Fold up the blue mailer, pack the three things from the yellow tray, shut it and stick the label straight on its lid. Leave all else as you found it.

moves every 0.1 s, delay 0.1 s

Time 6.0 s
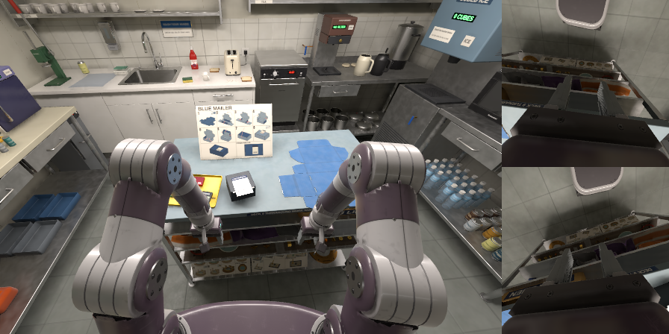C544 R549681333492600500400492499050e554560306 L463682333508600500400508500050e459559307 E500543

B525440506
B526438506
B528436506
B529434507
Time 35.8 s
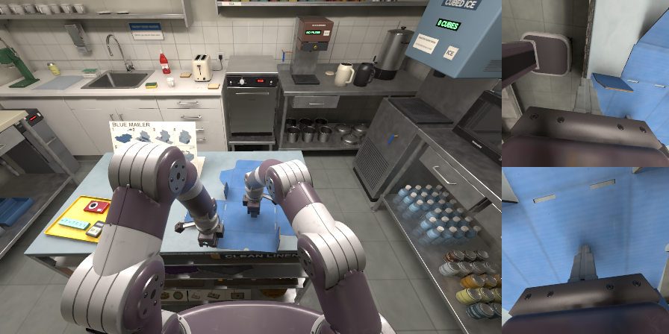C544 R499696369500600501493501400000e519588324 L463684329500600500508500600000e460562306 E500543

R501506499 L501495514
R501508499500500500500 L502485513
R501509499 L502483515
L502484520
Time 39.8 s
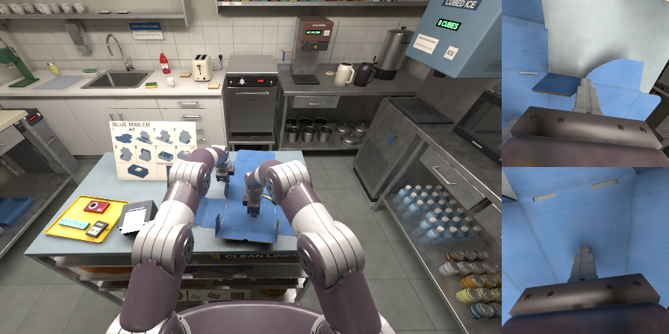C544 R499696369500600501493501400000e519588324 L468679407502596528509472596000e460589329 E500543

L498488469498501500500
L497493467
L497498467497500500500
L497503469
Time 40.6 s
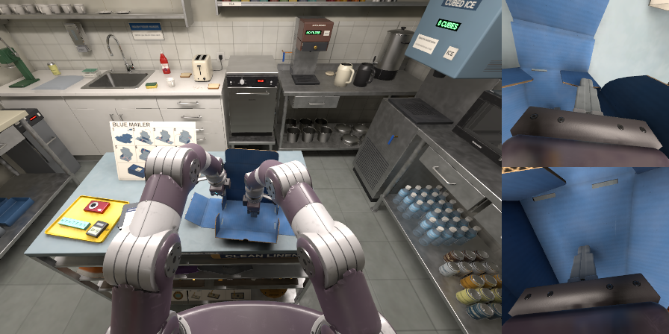C543 R499696369500600501493501400000e519588324 L465677384502597526509474596000e459573319 E500543

L500510498
hold
hold
R501495497499500500540
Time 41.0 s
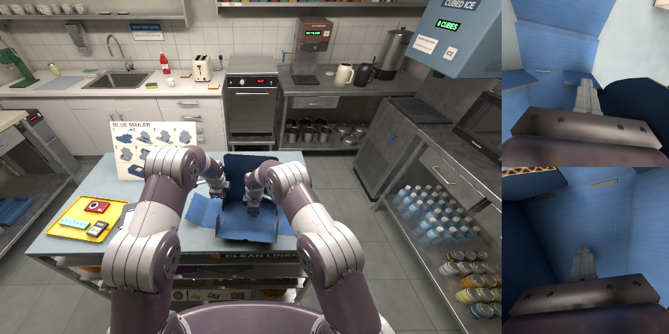C543 R499696370500600501493501400000e519589325 L465678384502596527509473596000e458573320 E500543

R503480495499500500540
R511471488500500500540
R521471477500501500540
R526473472499501500537
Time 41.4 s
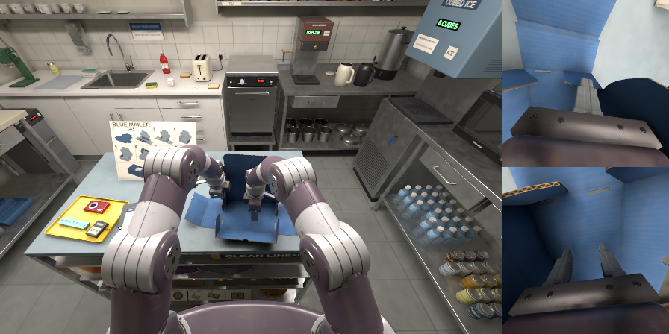C544 R503688365500600501493501400064e522577319 L465678383503597526509474596000e458573319 E500543

R526473472
R526473473
R526474472
R526474472499501499500
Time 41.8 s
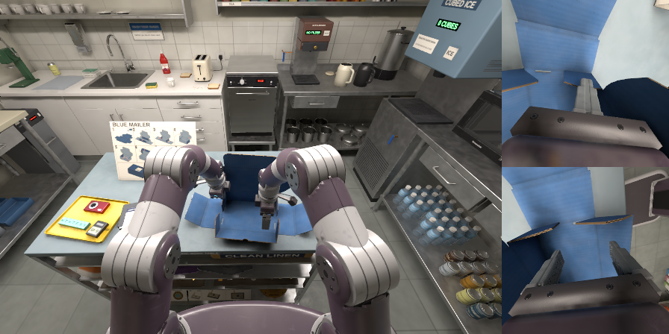C543 R514676354499600501492501400086e530563309 L465678383502597526509474596000e458573319 E500543

R524478474
R515499484
R505521495
R501525501 L500510498498500500500
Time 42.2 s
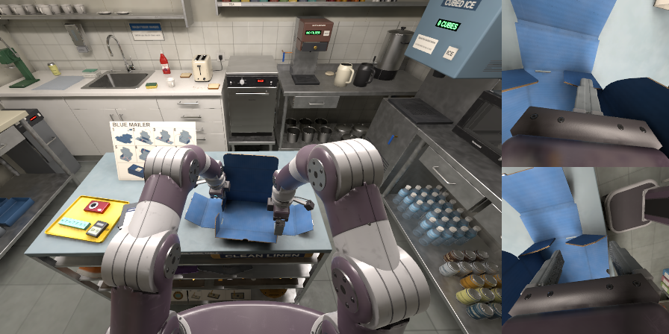C543 R522672346500600501491501400086e533560306 L465678384502596526509474596000e458573320 E500543

R500518503
R501509508
R502502514
R503496520
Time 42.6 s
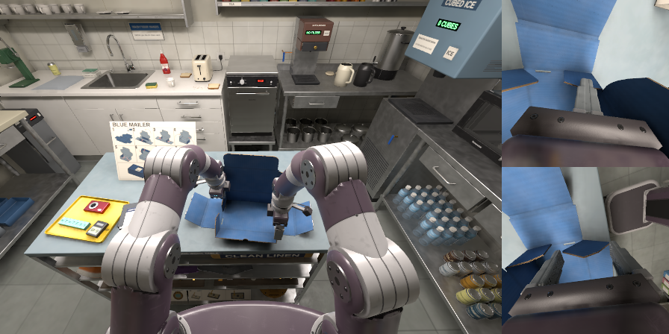C543 R522679348500600500491500400086e533564310 L465678383503597526509474596000e458573319 E500543

R503493524
R503495527
R503499529
R503504529
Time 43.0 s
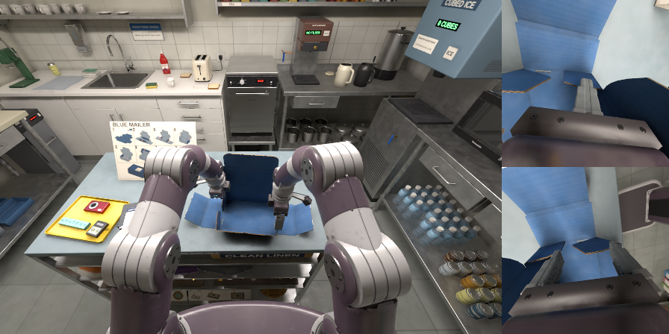C543 R523676358500600499491499400087e534568315 L465678384503597526509474596000e458573320 E500543

R503508526
R502509517
R501509508
R500510503
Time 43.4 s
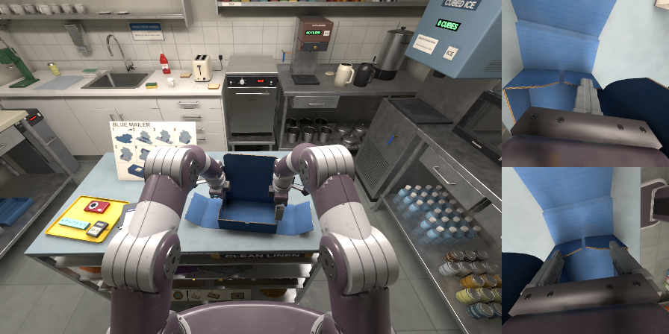C543 R524678367500600499491499400085e534572319 L465678384503597526509474596000e458574320 E500543

R500512503
R500513502
hold
hold
L493493495500494499540
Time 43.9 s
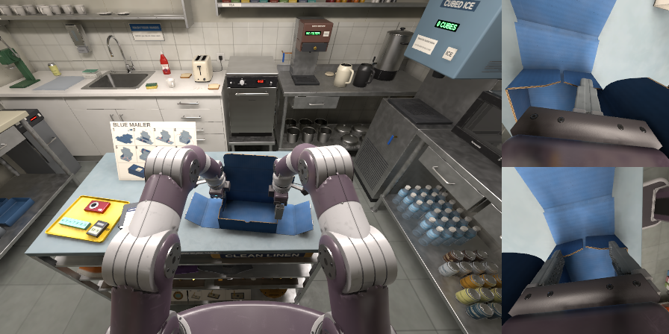C543 R524678368500600499491499400084e534573320 L465678384503596527509473596000e458574321 E500543

L484479493501487497540
R500513500501501500500 L476481495500480495540
L471492495497475494500
L469500494495473494500
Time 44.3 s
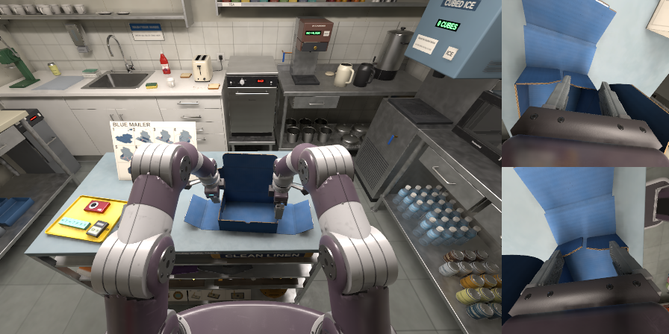C543 R524678368500600501492501400086e534572320 L458672381502596527486473595058e453568316 E500543

L469503493494473494500
L469503493494473494500
L469503493494473493500
L470503493494473493500
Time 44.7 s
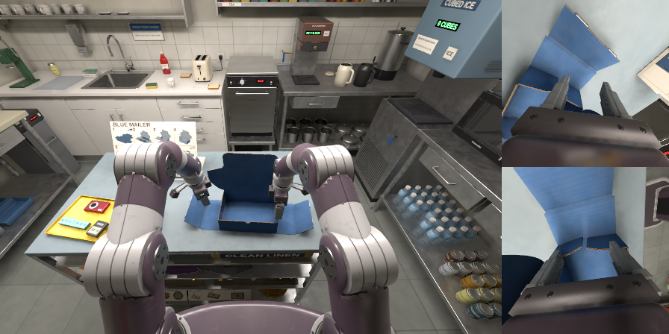C543 R524678368500600501492501400086e534572319 L444673377502598520446484583058e446568316 E500543

L470504493494473494500
L470505492494473494500
L470506493494474494500
L470508493494474494500
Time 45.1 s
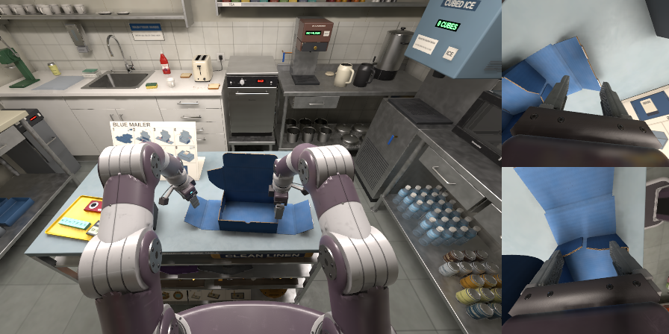C543 R524678368500600501492501400086e534572319 L431674373505599513416497555058e437570317 E500543

L470511493494473494500
L471513493494473494500
L473517493495475494500
L486526496497485496500
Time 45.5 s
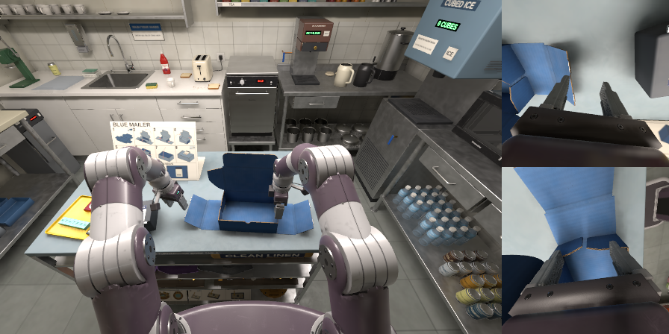C543 R524678368500600501492501400086e535572319 L418679369511599507402510517058e428576318 E500543

L501532499499495497500
L510522500499500497500
L513506500500501496500
L515496500500500495500
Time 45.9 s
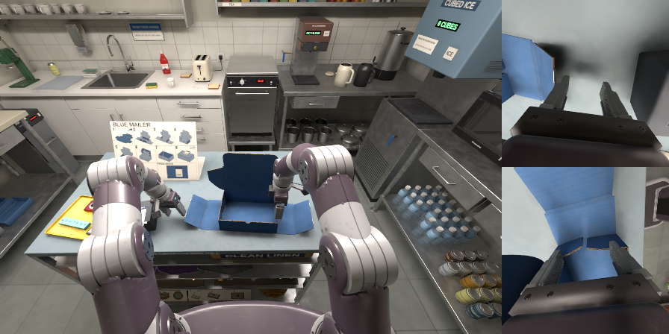C543 R524678368500600501492501400086e535572319 L418689368516598506402516508058e426582321 E500543

L515492500499500494500
L517492500499501493500
L518493500500501493500
L521490499499500493500
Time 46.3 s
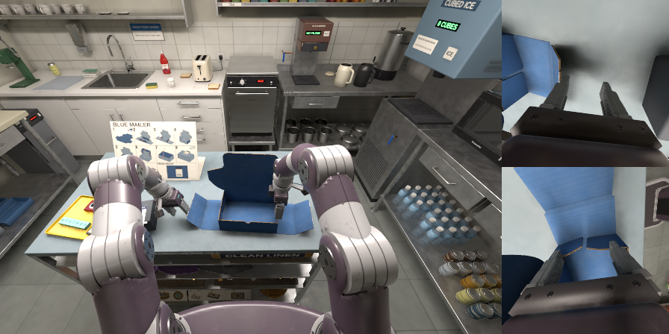C543 R524678368500600501492501400086e535572319 L425686368526597505404525509058e427580320 E500543

L524486498499500493500
L526482498499500492500
L527481498499500491500
L531482498500500489500
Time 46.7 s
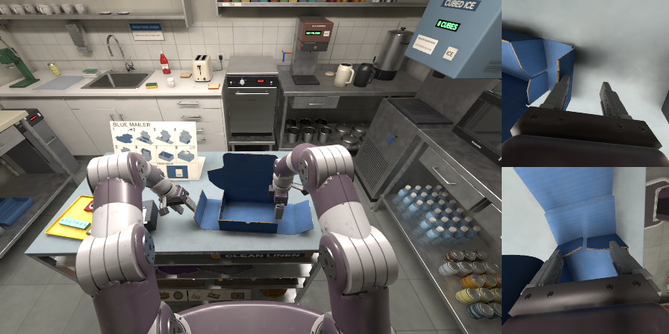C543 R524678368500600500491500400086e535572319 L435680367536593505407535508058e430576318 E500543

L536487497501500488500
L539494497500500488500
L540499497499500488500
L536504498498501493500
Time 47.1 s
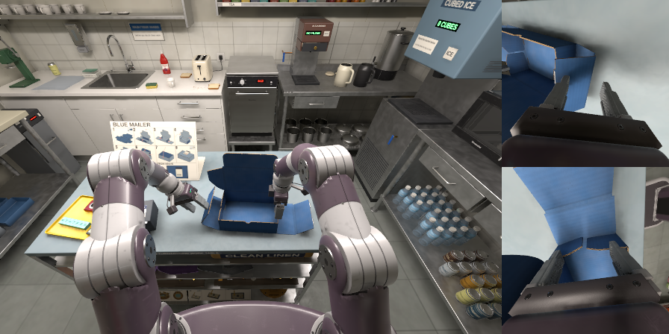C543 R524678368500600501491501400086e535572319 L450675366551586505414550508058e434574318 E500543

L532507498498501498500
L526508498499501502500
L520507499500500505500
L511504500
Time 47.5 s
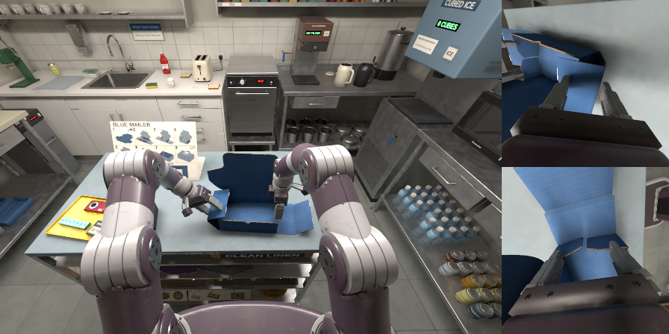C543 R524678368500600501491501400086e534572319 L463678364552585503415552508058e441575319 E500543

hold
hold
L500501501
L502501501500500501486
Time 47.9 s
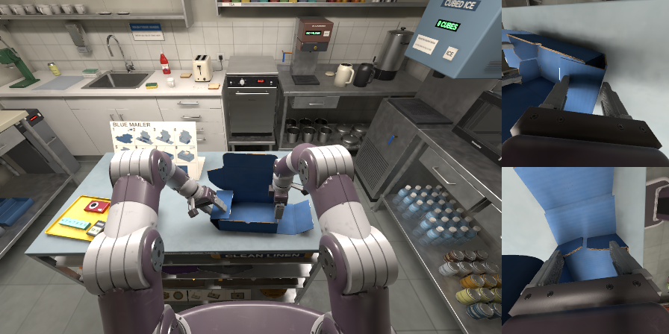C543 R524678368500600501491501400086e535572319 L464678364550586504414550508058e442574319 E500543

Re499506503 L508501499499499502500e505496502
L514501497499499503500
L514502498499499507500
L511503501500499512500
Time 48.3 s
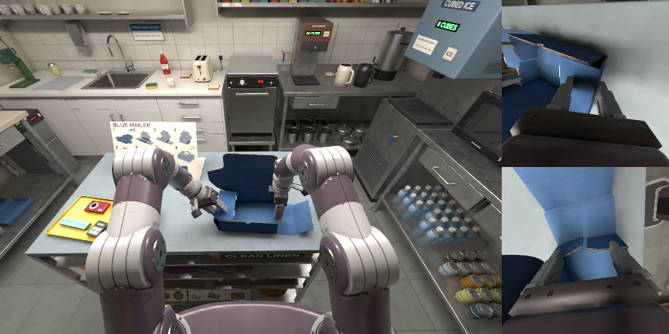C543 R524679368500600501491501400086e535573319 L468679363547588504412547506045e446573319 E500543

L507505505501500519500
L504507509501500525500
L503511511502500527500
L501513513503500525500
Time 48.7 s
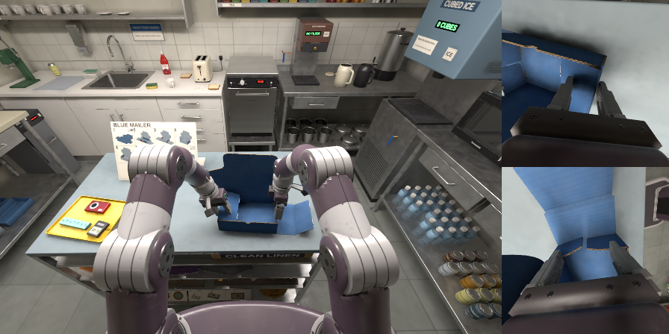C543 R524679368500600501491501400086e535573320 L470681365518598504402517506045e458571319 E500543

L499514514503500520500
L498513513502500516500
L498514513502500514500
L499515512502500513497
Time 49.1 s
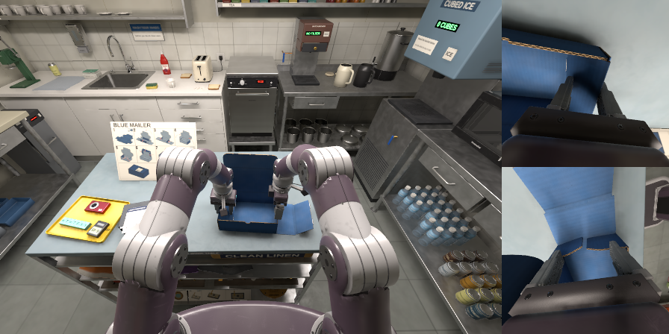C543 R524679368500600501491501400086e535573320 L469685370489599506401489507045e466577322 E500543

L500511509501500508500
L502507505501501503496
hold
hold
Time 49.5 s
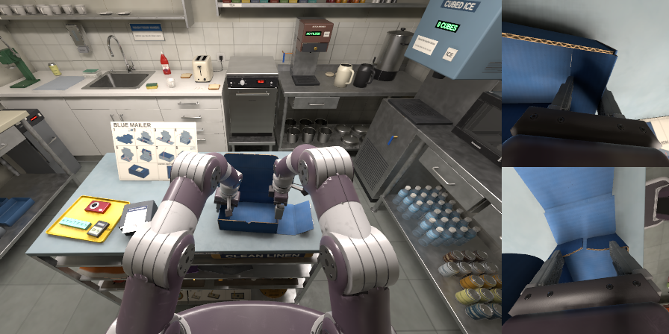C543 R524679368500600500491500400086e535573320 L468688372480598508402479507043e469580323 E500543

hold
hold
L501505507509501500496
L498506511518503500500
L497506513522505499500
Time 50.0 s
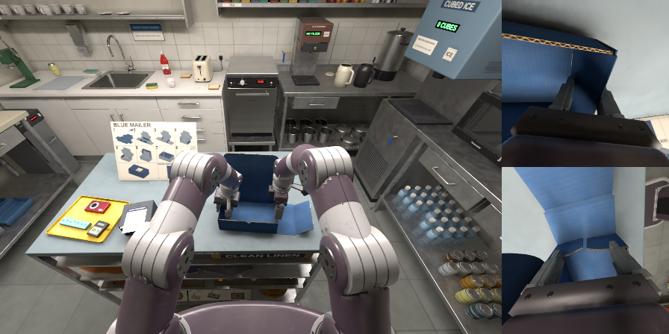C543 R524679369500600500491500400086e535573320 L467688373480597517402479506041e468578321 E500543

L496505512521505499496
L496503511520504499496
L495503510518503499496
L495502508515503499500
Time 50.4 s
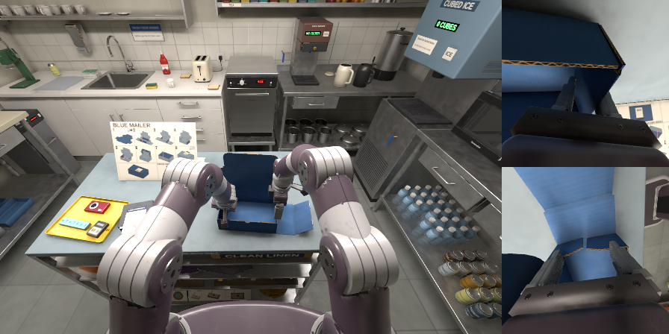C543 R524679369499600500491500400086e534573320 L466689377485588546402479507035e465582312 E500543

L495502507512502500496
L496502506507501501500
L496502504503500501496
hold
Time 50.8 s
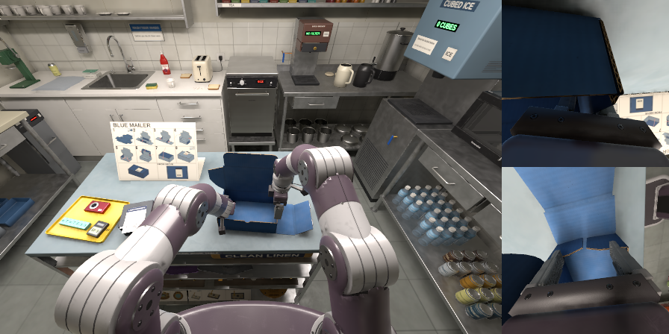C543 R524679369499600500490500400086e534573320 L466689378488581558402480508030e463587305 E500543

L497501504500499502496
hold
L497501503
L497501503
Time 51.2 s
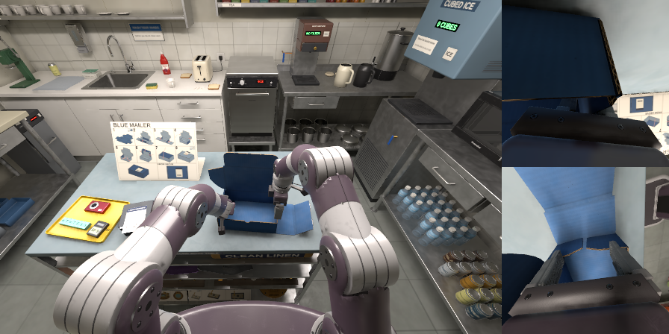C543 R524679368500600500490500400086e534573320 L466689378488581557402480508028e463587305 E500543

R500500501500500500500 L500500501500500500496
hold
L500500501500500501496
hold
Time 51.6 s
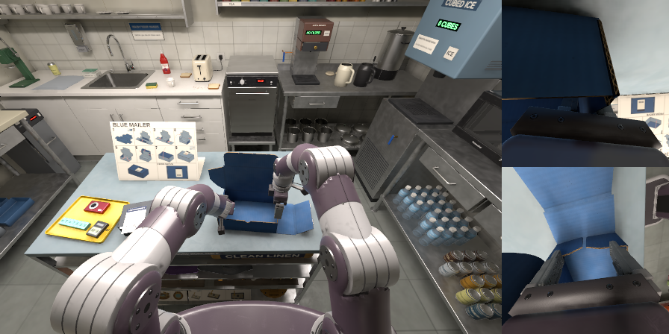C544 R524678368500600500490500401086e535572318 L466689377490581557402482508024e462587303 E500543

L499500499500499502496
hold
R500504498 L499500499501499503496
R501511496500499500500 L497500499502498504500
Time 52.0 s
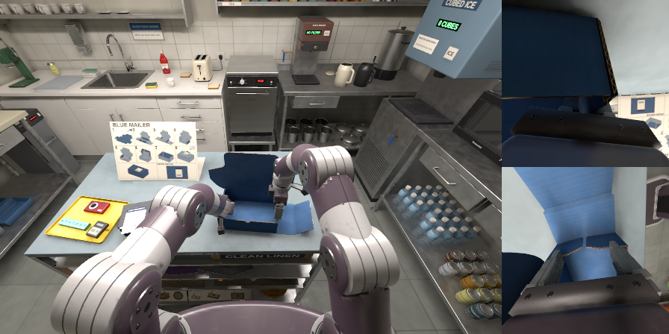C544 R524679368500600500490500400086e535572318 L466689377490582557402482508022e462587303 E500543

R501515496 L497500499503497504500
R501515495
hold
hold
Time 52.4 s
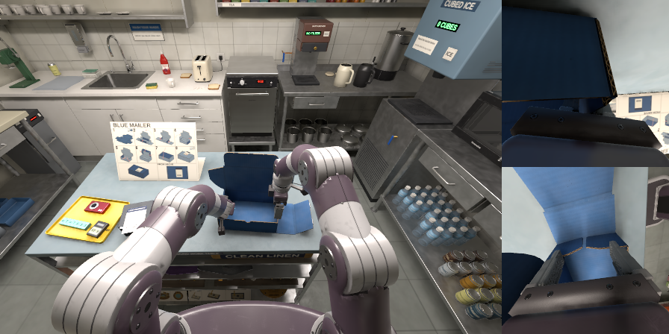C543 R524679369499600501491500400086e535573319 L465689378487581558402480507022e463587304 E500543

hold
L498504502501499503509
L497508502
L497512501
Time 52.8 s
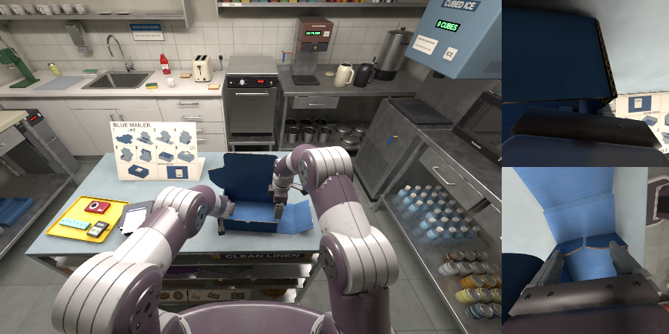C543 R524679369499600501491500400086e535573320 L465690378487580558402479507023e463588304 E500543

L496515501500499502509
L495517501
L495518501501499501500
L495518502502499501509
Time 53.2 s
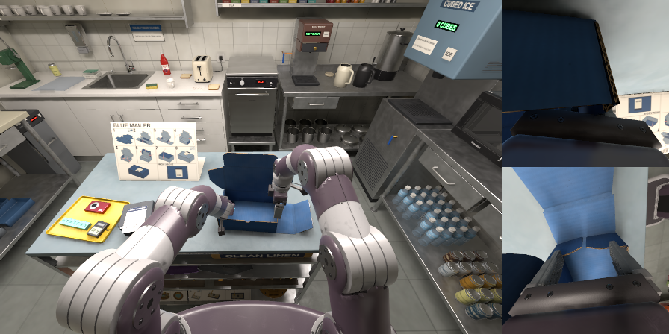C543 R523679369499600500491500400085e534574321 L464691379486581557403478506025e463589306 E500543

R501515496500499498500
L496514502502500501509
hold
hold
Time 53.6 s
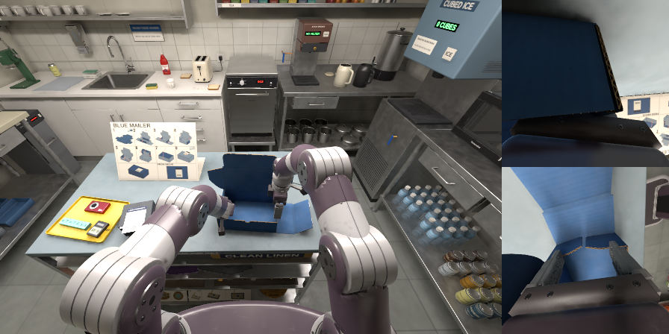C543 R523679369499600500490500400086e534574320 L464692378485581557402478505026e463589307 E500543

hold
hold
R503512496501500499472 L496513502503500501490
R509498495504506500500 L496510502
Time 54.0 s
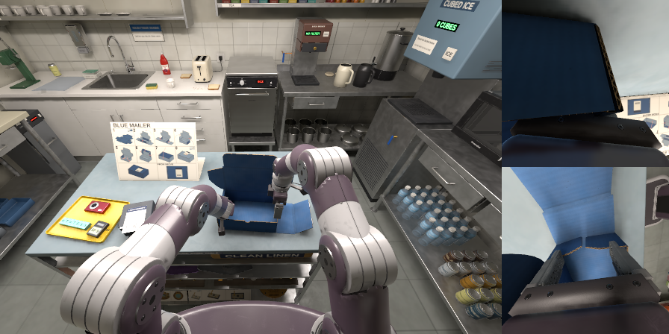C543 R523679369499600500490500400086e534573320 L464692378485581556403478505026e463589307 E500543

R517483494506514500500 L497507502
R525482497505521501500 L496506502503502503490
R531491493502527503500 L496506502504502504490
R533500492500530503500 L496506502504501505490
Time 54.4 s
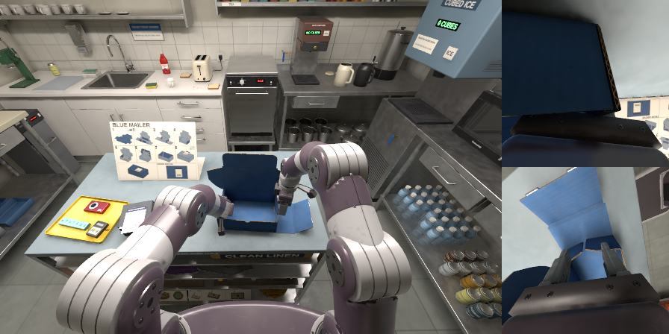C543 R532673366498600505466504406058e540566314 L464691377488582556402482505022e462588305 E500543

R533503492498531504500
R533503493498531504500
R533503492498530504500
R534504492498530504500
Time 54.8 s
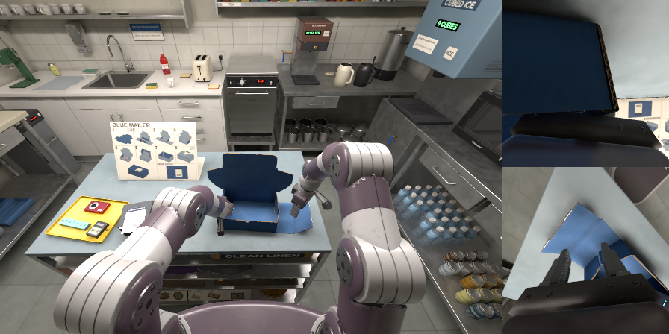C543 R547675363494600505427499432058e550565313 L464692377489582556402483506021e461589304 E500543

R534505492498531503500
R533508493498531503500
R533510493499530504500
R533514493499530504500
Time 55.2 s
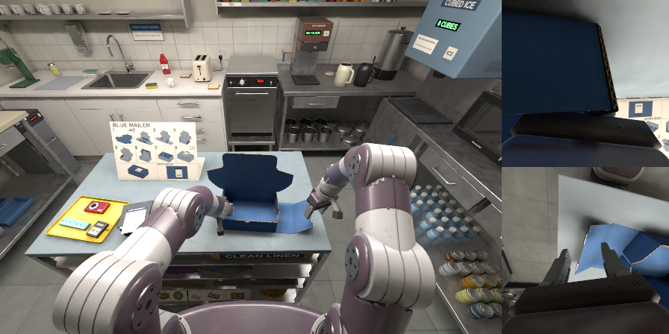C543 R562678360490599506404492472058e560567312 L464692378490582557402483506020e461589304 E500543

R531518493498528504500
R516527496499517503500
R500532500500506502500
R490521501500501502500
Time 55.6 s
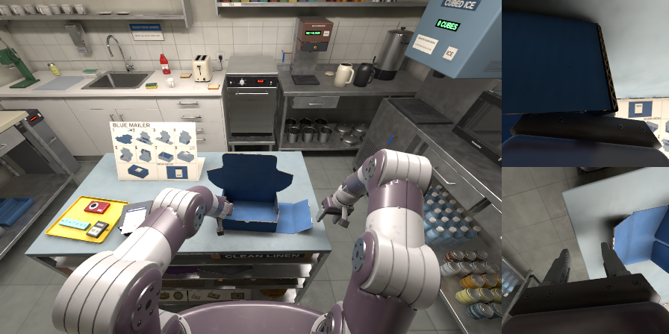C543 R572687357486599507401486505058e567575315 L464692378490582556402484506020e461589304 E500543

R486506501501499504500
R484495500501499505500
R484491500501499506500
R483492501501500507500
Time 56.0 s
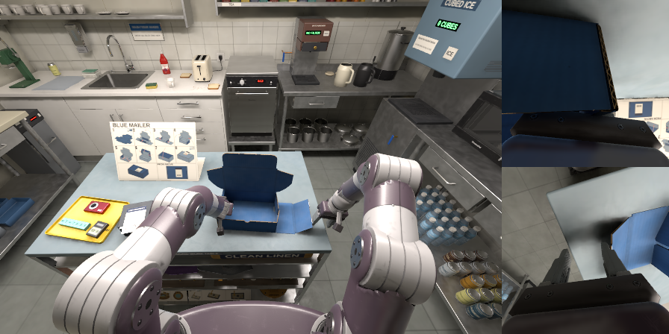C543 R566689358481598508402480504057e566575316 L464692378490582556402484506020e461589304 E500543

R481493501500500507500
R479490501500500507500
R476486501500499508500
R474482502501499508500
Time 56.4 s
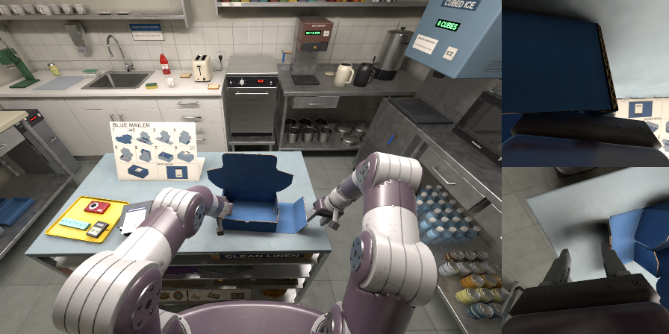C543 R558686358470595508405470505057e564573314 L464692378490582556402484506020e461589304 E500543

R473480502501500509500
R469481502501500511500
R465485502501500512500
R461492502501500512500
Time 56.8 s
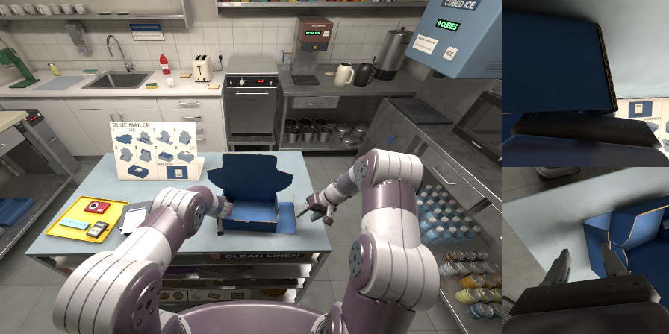C543 R546678359457590509410457504057e560570313 L464692378490582556402484506020e461589304 E500543

R460499503500500512500
R464504502500500508500
R469506502
R474507502500500498500
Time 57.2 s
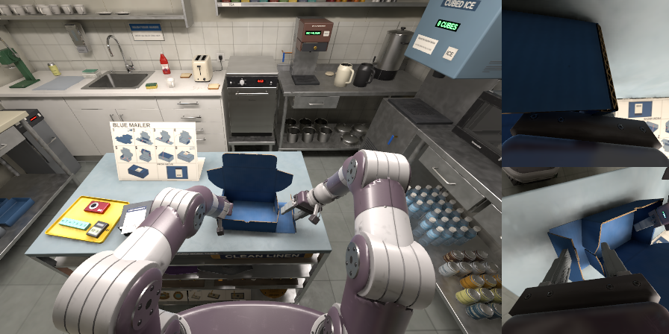C543 R530678359446584509416446504058e555572315 L464692378490582556402483506020e461589304 E500543

R480506501500500495500
R488503500
R496501500500500499500
R499500500
